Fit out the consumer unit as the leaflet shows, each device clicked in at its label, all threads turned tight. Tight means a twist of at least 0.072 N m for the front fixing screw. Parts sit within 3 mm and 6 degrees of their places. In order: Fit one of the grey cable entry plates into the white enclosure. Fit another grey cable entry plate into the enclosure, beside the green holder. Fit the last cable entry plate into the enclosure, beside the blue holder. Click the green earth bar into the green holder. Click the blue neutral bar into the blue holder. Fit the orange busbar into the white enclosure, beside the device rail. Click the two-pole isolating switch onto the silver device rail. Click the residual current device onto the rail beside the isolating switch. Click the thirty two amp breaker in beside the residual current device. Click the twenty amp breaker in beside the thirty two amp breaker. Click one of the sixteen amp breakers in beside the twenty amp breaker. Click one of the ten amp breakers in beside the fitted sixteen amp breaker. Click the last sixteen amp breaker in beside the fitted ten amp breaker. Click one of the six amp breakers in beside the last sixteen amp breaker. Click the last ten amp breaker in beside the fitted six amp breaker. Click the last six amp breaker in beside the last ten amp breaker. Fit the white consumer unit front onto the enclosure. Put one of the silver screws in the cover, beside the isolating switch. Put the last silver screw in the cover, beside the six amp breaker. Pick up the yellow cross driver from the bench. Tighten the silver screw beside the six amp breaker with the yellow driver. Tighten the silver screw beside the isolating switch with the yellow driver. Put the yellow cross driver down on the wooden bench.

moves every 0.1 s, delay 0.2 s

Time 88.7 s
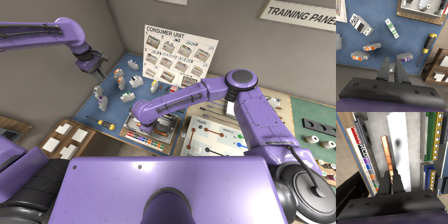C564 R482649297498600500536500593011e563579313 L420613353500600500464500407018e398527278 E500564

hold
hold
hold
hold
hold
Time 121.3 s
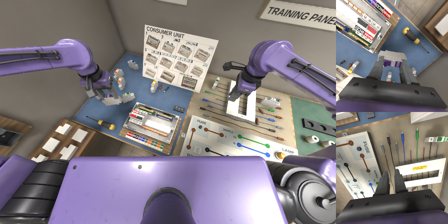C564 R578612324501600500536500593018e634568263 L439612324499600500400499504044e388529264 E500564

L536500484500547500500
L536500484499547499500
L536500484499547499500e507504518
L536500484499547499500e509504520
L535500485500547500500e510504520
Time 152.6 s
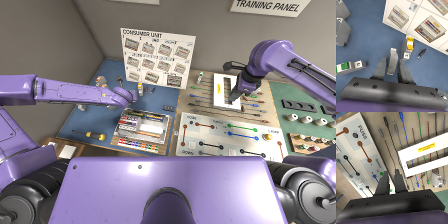C564 R578612324501600500536500593018e634568263 L450643349493579561599500512033e390553289 E500564

L499508506
hold
hold
hold
L500500500500500500467
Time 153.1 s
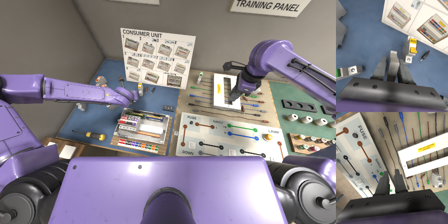C564 R578612324501600500536500593018e634568263 L450647351493579561599500512033e392554291 E500564

hold
hold
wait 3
L500500500500500500510
L500500500500500500506
hold
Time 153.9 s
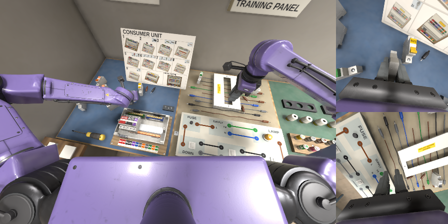C564 R578612324501600500536500593018e634568263 L450647352493579561599500512022e392554291 E500564

hold
L500498498
L501494495
L501490493
L501489491
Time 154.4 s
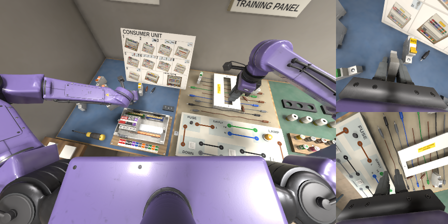C564 R578612324501600500536500593018e634568263 L450646351493579561599500512027e392554290 E500564

L501491493e495499494
hold
hold
L500499500
hold
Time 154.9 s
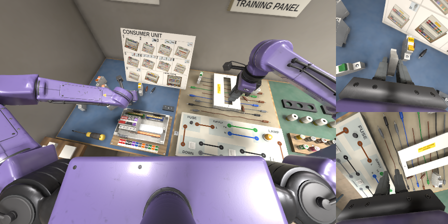C564 R578612324501600500536500593018e634568263 L450643349493579561599500512027e390553288 E500564

L500499500501500500473
hold
hold
hold
hold
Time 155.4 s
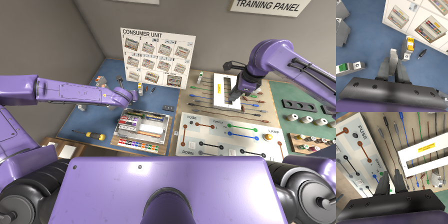C564 R578612324501600500536500593018e634568263 L451643349493579561599500512020e390553288 E500564

hold
R494499499498504501500 L500489497
R487499498497510502505 L500477494
R477498498494516503500 L501464492
R470497497493522504504 L501459490
R462496496491526505500 L502457490e491484480
R458496496490530507504 L502457490499499500500e491485480
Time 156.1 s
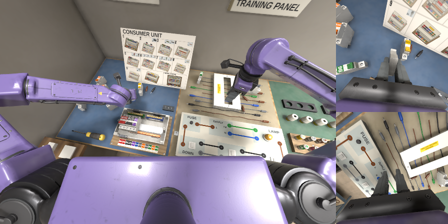C564 R572611323498600494549506587027e632566268 L451633346493579561599500511020e388548284 E500564

R455495496490531509500 L503459491496497499500
R454495497491532510504 L505464491491495499500
R453495498492532511500 L509478493484492497500
R453495498493533511504 L512492495478489496500
R453495499494533512500 L515504498474487494500
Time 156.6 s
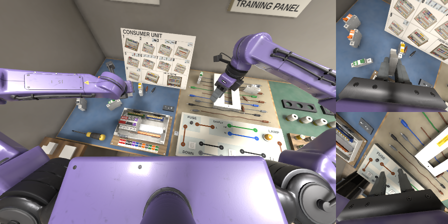C564 R554610322482597486579523556035e628563276 L452618342491583554599500516020e387541278 E500564

R453495500496533513504e496502506 L516508499472486493500
R453495501497532513500e498505505 L517509499472486492500
R453495501498532514504 L518509498473486490500e520506524
R453494501499532514500 L519509498474486489500e516511523
R453494502500532514504 L519509498474486488500
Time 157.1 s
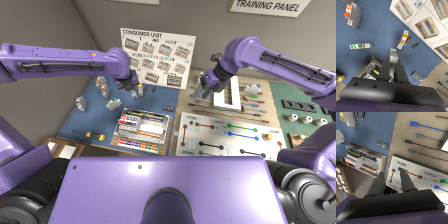C564 R532608322458591494590542509047e626564279 L459621342494599513593500537016e398537287 E500564

R453493503502533513500 L519507499475486487500
R454494503503533513505 L519507499475486486500
R455494503505533513500 L520506499476485485500
R456494503505532513503 L520506500476485484500
R456496505506530512500 L520505500477485483500
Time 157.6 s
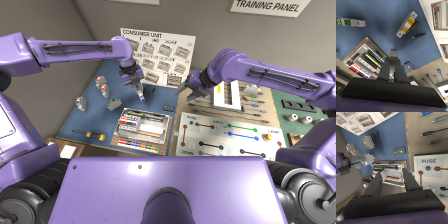C564 R513606323446582520576558470059e623562283 L467625341514597478584500555016e403544296 E500564

R457500507507527511500e469491531 L520505501478486482500
R459509512506521509500e465499534 L520504502479486481500
R463518515505515506500 L520504503480486481500
R469524518 L517503503483488483500
R476527518 L514502502487491486500
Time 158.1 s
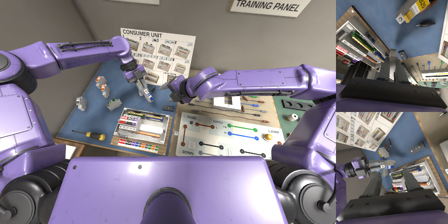C564 R498607327446573542556568453059e611559296 L475626342541581458572500569016e405554301 E500564

R482523515 L508501501492494491500
R487518511
hold
R497504502
hold
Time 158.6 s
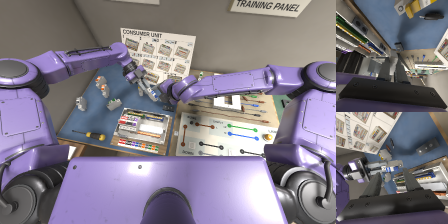C564 R490616332447572544554569453059e602563303 L478627342554569453566500575016e405560302 E500564

hold
R500500500
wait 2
R497506506501501500500
R495512511501502500500
R491518514e489514508
R489519514 L500500500
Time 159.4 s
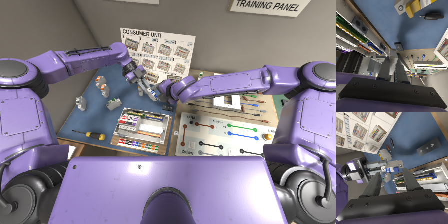C564 R490617333447572545554570453059e601564304 L478627342554569453566500575016e405560302 E500564

R488518512
R489515510
R493510506
hold
hold
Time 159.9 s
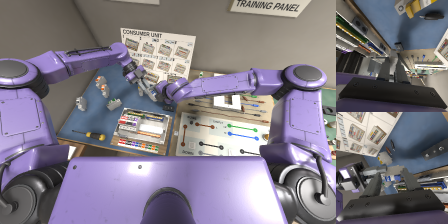C564 R485625339448572546554570453059e596568306 L478627342554569453566500575016e405560302 E500564

R500500499
R500500499500500500460
R500500499500500500460
R500499500500500500460
R500499500500500500490
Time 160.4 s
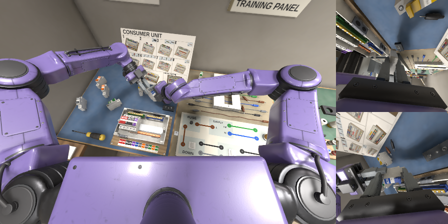C564 R485626339448572546554570452044e595569307 L478627342554569453566500575016e405560302 E500564

R500499500500500501490
R500500500500500501490
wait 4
R500499500 L501500500500500500515
hold
hold
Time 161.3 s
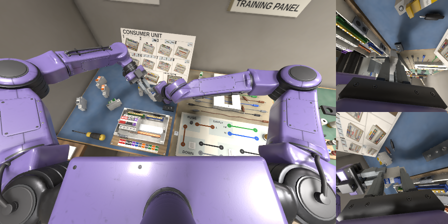C564 R485626339448572546553570452044e596569307 L478627342554569453566500575022e405560302 E500564

hold
L497497501
L493491505
L488485510
L485480513
L484479514
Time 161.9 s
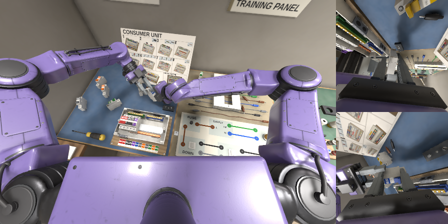C564 R485625339447571546553570452044e596569307 L477625344554569453566500575031e405559302 E500564

L485480513
L488484510
L493491506
hold
hold
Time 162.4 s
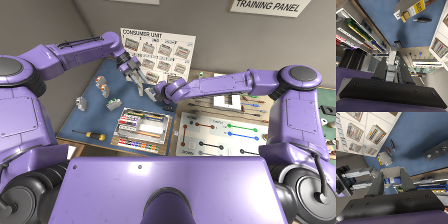C564 R485625339447571546553570452044e596569307 L471618348554570453566500575031e405557302 E500564

hold
R500489499 L493493503501500501500
R499477498500502499500 L485488504502500502500
R498464493497506497500e491473501 L473486498506500507500
R496460486494512494500e481463503 L465490486510500512500
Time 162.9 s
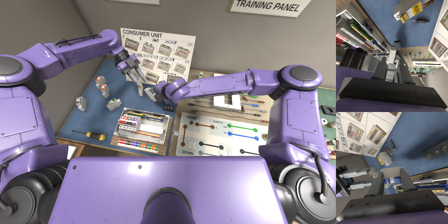C564 R485623339447571546553570452044e596567306 L469616349554570453566500575031e405556301 E500564

R493467475489519490500e464457506 L457495474515500517500e461479463
R491479466485526487500 L452498467517501520500
R489491460481531486500 L450499464519501521500
R488498458479533487500 L450500464519501522500
R488501457477534489500e440466495 L451499465519500522500
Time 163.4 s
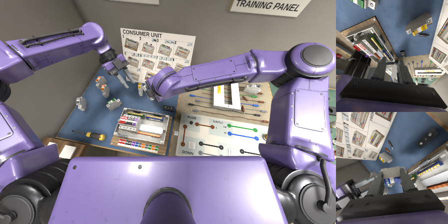C564 R482611330470584545545554429044e581550308 L452614341536588469566500575031e391548287 E500564

R488502455477534492500e447475493 L452499466518500522500
R487502454476533494500e455483492 L457498469516500520500
R486501455476532497500e463488492 L462498473514500517500
R486501459478529499500e472493494 L471499479511500513500
R487500465480526500500e481497496 L479499485508500510500
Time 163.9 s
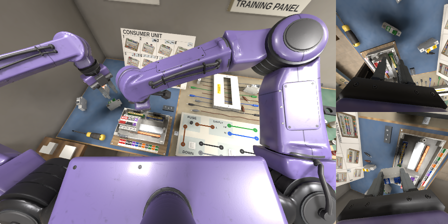C564 R477612311497598522509522403044e560539306 L434613327509599493566499575031e377550266 E500564

R490500473485520501500e488500498 L488500491
R493500481489514501500
R496500489494508501500
hold
hold
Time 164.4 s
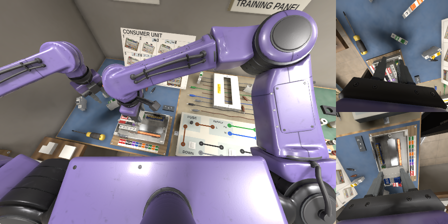C564 R473612300500600501481501402044e554538304 L428613323500600500566500575031e373554259 E500564

hold
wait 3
R498509500
R495519500
R494532500500499501500
R494539501e490521508
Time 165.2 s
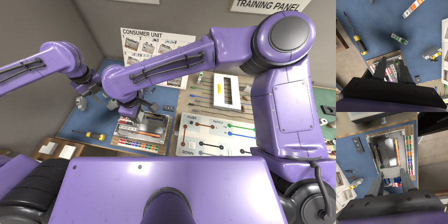C564 R472616300500600500480500402044e553539305 L428613323500600500566500575031e373554259 E500564

R496543501e490524509
R496541501e490524508
R497534500
R498526500
R499515500
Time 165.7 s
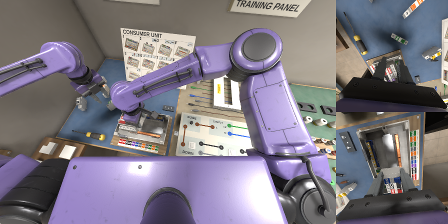C564 R470631300499600500481500402044e549548308 L428613323500600500566500575031e373554259 E500564

L500499500
hold
hold
hold
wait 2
R499500500
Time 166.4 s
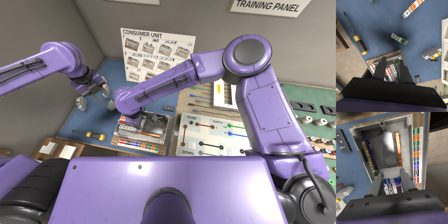C564 R470635300499600500481500402044e548550308 L428613323500600500566500575031e374554259 E500564

R498502500
R498504500500501500500
R498506500
R499507500
R500507500
R500507500
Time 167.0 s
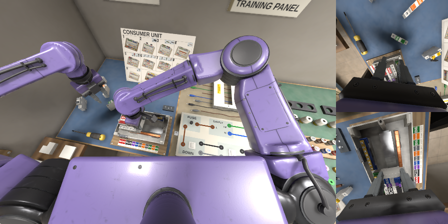C564 R469637300499600500480500402044e547551308 L428613323500600500566500575031e374554259 E500564

R500506500
R500507499
R500507499
R500509499
R500512500
